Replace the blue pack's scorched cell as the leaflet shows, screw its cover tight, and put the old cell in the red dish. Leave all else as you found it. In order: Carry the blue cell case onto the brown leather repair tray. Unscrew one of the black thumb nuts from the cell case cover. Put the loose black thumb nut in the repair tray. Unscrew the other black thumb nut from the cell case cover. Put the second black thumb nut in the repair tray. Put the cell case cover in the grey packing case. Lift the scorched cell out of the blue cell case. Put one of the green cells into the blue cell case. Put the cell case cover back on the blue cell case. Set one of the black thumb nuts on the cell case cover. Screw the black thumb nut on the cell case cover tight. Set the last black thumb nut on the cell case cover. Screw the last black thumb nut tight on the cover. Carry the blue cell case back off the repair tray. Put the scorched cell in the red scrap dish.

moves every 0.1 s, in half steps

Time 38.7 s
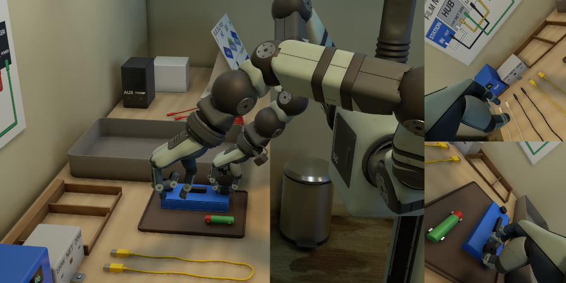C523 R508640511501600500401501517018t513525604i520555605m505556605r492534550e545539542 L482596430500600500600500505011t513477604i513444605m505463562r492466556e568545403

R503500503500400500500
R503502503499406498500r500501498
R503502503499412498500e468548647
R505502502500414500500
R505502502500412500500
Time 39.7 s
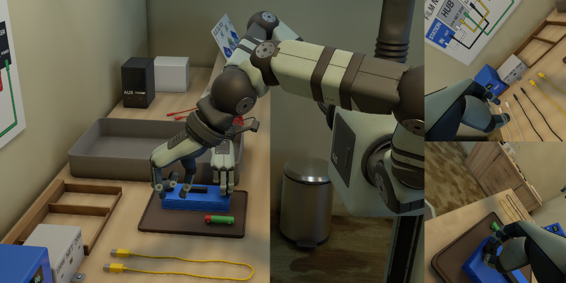C523 R508640512500600500508500400018t512525604i520555605m505556605r492536547e535559593 L482596430500600500600500505011t513477604i513444605m505463562r492466556e568546403

R501500502499394498500e460504445
R499500503500394500500
R499500503500394500500
R500498500500394500500
R500498500500394500500
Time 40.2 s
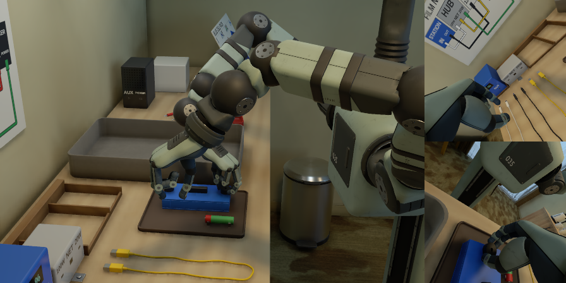C523 R507640512500600500589500455018t513525604i520555605m505556605r492536547e527556570 L482596430500600500600500505011t513477604i513444605m505463562r492466556e568545403

R500498500500394500500
R499498498500400500500t500509498i499495499m501495499
R500498500500432500500t500503499i500498499m500498499
Rt500499500i500500499m499500500
R502500506498532501500i500501500m499501500e490504536
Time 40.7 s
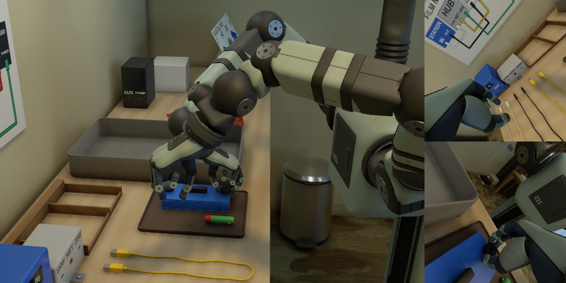C523 R507640512500600501599500510020t513524604i520556604m504557605r492536547e530551542 L482596430500600500600500505011t513477604i513444605m505463562r492466556e569545403

R502500506499582503500
R504500505500604500500t500499500i500501501m500501500
R505500502500606500500t500497500i500503500m500502499
R504500500500606500500t500492500i500507500m501506499r500499502
R504498499500608500500t500492500m501507499r500499504e521518610
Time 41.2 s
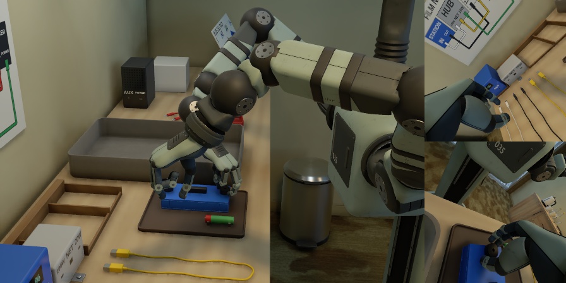C523 R507640512500600501564501423030t513519604i520561605m505562604r492535548e529554573 L482596430500600500600500505011t513477604i513444605m505463562r492466556e569546403

R506498498500606500500m501505500r500499504
R504500499500606500500m500501501r500499505
R504500499500606500500i500501501r500499504
R503498497501606502500t500499500i500501500r500499504
R501498497501608502500r500500502
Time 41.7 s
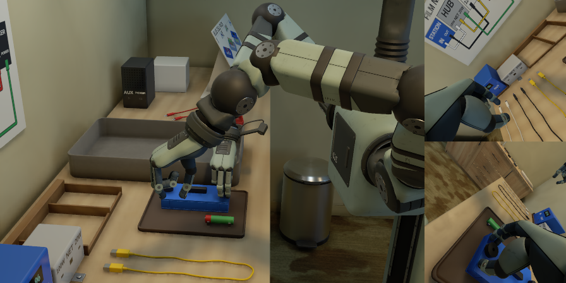C523 R508640512500600501468501405037t513515604i520564605m505565605r492533555e538553590 L482596430500600500600500505011t513477604i513444605m505463562r492466556e568545403

R501500497500608500500e512464459
R499500498500600500500
R499498496501590502500e509446394
R499498496501588502500
R499498498500588500500
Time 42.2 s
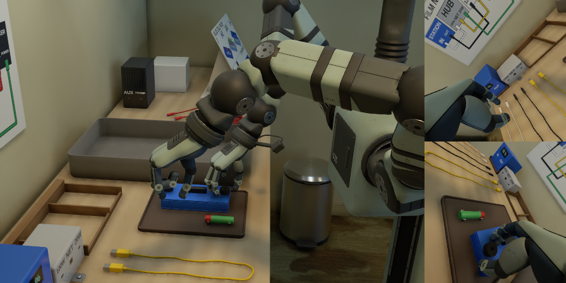C523 R508640511501600500406501466037t513515604i520564605m505565605r492534555e542540567 L482596430500600500600500505011t513477604i513444605m505463562r492466556e568545403

R499498498500592500500
R500498500501598502500
R500498500501604502500t500501501i500499501m500498500e512512391
R500498500499608503500t500501500i500500501m500499499e476534426
R501500502498602501500t500506500i500497500m500497499r500500499
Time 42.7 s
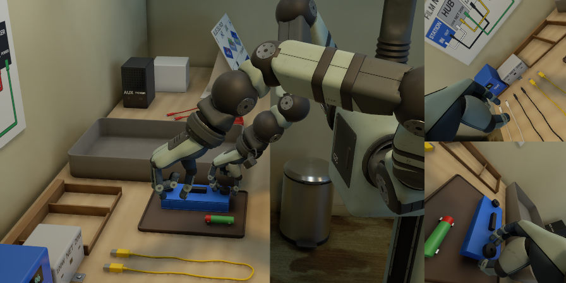C523 R507640511500600500418500558036t513515604i520564606m505563605r492534555e546540536 L482596430500600500600500505011t513477604i513444605m505463562r492466556e568545403

R501500502500562500500t500502500m500498500r500500501
R503498501500520500500t500504499i500496499m500498500r500500499
Rt500499500i500499500m500500501r500500501
hold
R501500502t500500501i500499500m500499500
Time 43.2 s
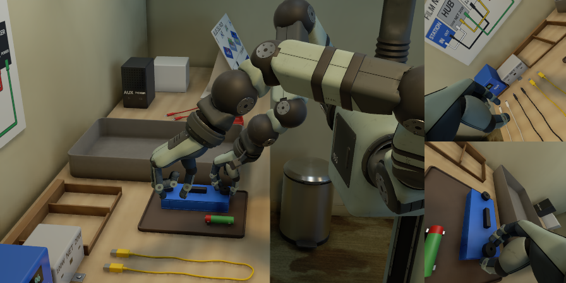C523 R507640511500600500430501571031t513518604i520561605m505562605r492534556e545542531 L482596430500600500600500505011t513477604i513444605m505463562r492466556e568545403

Rt500504500i500495500m500495500
hold
Rt500505500i500495500m500495500
Rt500502500i500499500m500499500r500500499
Rt500506499i499498499m500497499r500500498
Rt501510498i499496499m500495498r500500497
Rt501512496i499494498m500494497
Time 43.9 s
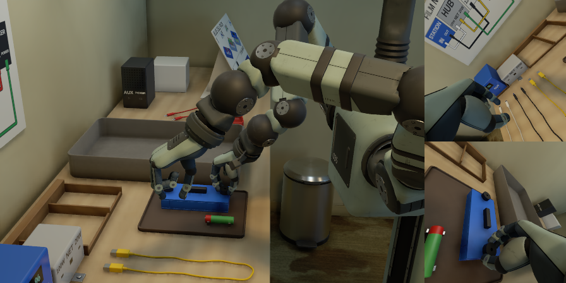C523 R507640511500600500430501571019t513524604i520556605m505557605r492534554e545542531 L482596430500600500600500505011t513477604i513444605m505463562r492466556e568545403

R501500504500494500500t501510497r500500498e493502505
R501500504500456500500t501511497i499493499m500493498r500500498e496490529
R501498504500414500500r500500498
R503498503500396500500t500512497r500500498
R503500503498396501500i500494498r500500498
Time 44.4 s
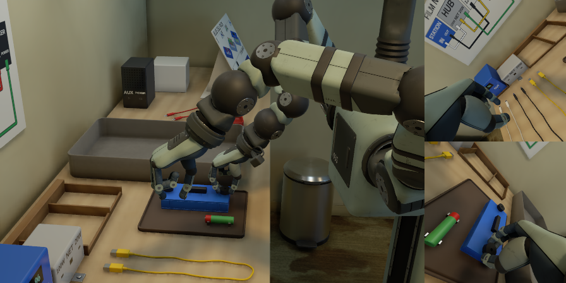C523 R507640511501600500403501525018t514525604i519555605m505555605r492534551e545539543 L482596430500600500600500505011t513477604i513444605m505463562r492466556e568545403

R503502503497402499500e471510627
R503502503499408498500t499509497i500495498m500496498r500501498
R503502503500412500500t499508498i499496499m500496499r500501498
R505502502500414500500e476564640
R505500502500412500500t499510497i499495499m500495498r500501499
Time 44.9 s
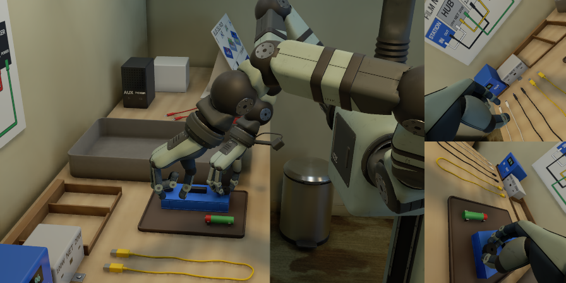C523 R508639511500600500419500442018t513525604i520555605m505556605r492535548e538547579 L482596430500600500600500505011t513477604i513444605m505463562r492466556e568546403

R503502503499406498500t500511497m500494498r500501499
R503502503499400498500
R501500504500396500500r500501499
R501500504500392500500
R501500504499392498500
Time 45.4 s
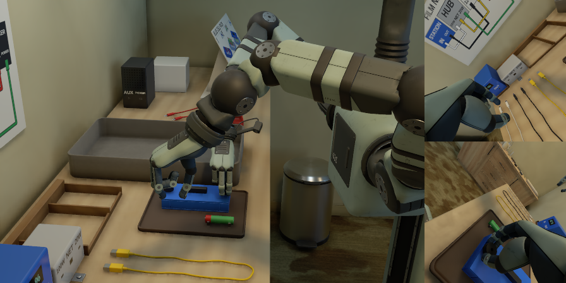C523 R508639512500600501500501400018t513525604i520555605m505556605r492536547e534560593 L482596430500600500600500505011t513477604i513444605m505463562r492466556e568546403

R501500502499394498500
R501500502500394500500t500509497
R501500502498394501500
R500498500498394501500
R500498500500394500500t500510497
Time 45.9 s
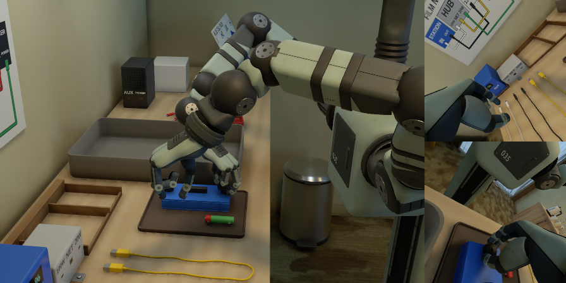C523 R507640512500600500585500447018t513525604i520555605m505556605r492536547e527556569 L482596430500600500600500505011t513477604i513444605m505463562r492466556e568546403

R500498500500396500500
R499498498500402500500t500508498i500496499m500496499
R500498500501436502500t500503500i500499500m500498500
R501498502501480502500t500499500i500501500m500501500
R502500506500536500500e489504543
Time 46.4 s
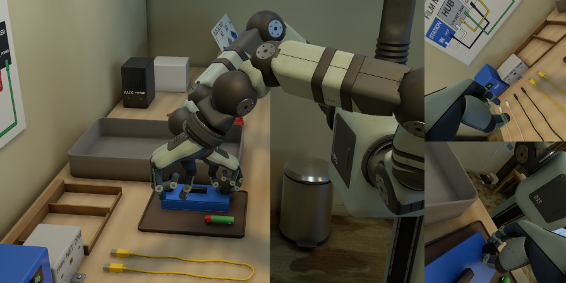C523 R507640512499600501599500513019t514524604i520556605m505556606r492536547e530551543 L482596430500600500600500505011t513477604i513444605m505463562r492466556e569546403

R504500505500584500500t500499500i500501500
R504500505498604501500i500501500m500501500
R503500503500608500500t500497500i500503500m500503500
R504500500500606500500t500493500i500507500m500506499r500499502
R506500498500606500500t499492500i500507500m500507499r500498505
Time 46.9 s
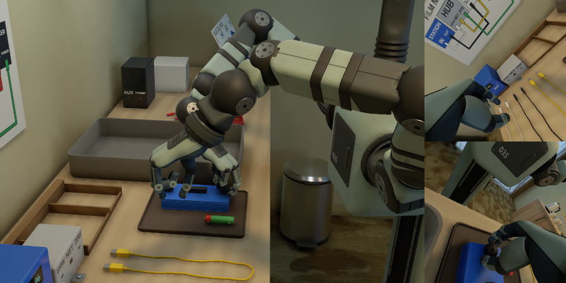C523 R507640512500600501570500429027t513520604i520559605m505561605r492536547e529555574 L482596430500600500600500505011t513477604i513444605m505463562r492466556e569545403

R506498498500606500500m500504500r500498506
R504498500500606500500i500503500r500498505
R502500499501606502500r500499504
R501500497501608502500t500499500
R501498497500608500500
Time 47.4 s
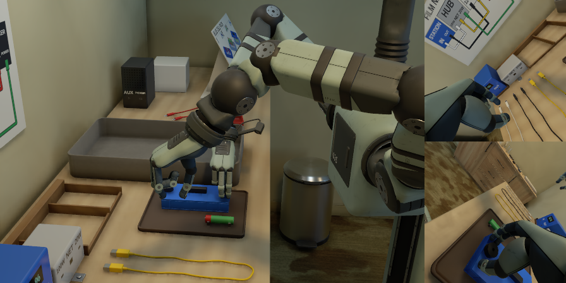C523 R508640512500600501475501403038t512515604i520565605m505565605r492533554e538553590 L482596430500600500600500505011t513477604i513444605m505463562r492466556e568545403

R501498497500606500500e510460453
R500498496501598502500r500500501
R499498496501590502500e511446389
R499498496500588500500
R499498498500590500500
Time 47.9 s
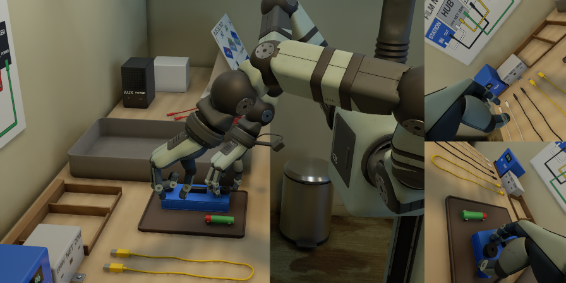C523 R508640511501600500408501460038t512514604i520565605m505565605r492533556e542540566 L482596430500600500600500505011t513477604i513444605m505463562r492466556e568546403

R500498500501592502500
R500498500501598502500
R498498501499604503500t500502500i500498500m500498500e508514396
R498498501498608501500m500499500e480532424
R501500502500598500500t501507499i500496499m500497499r500501499
